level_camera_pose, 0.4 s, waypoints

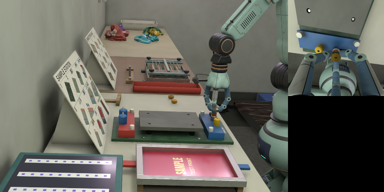R 296 472 1377, 0 100 0, 32 0 95, 21, tips 0 -19 147, 16 9 146, -16 9 146. Base. Camera 561, 1 30 95, 100 -5 0
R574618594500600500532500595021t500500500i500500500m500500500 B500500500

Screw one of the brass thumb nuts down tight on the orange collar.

R574618594500600500587500550026t500496500i503502500m498502500
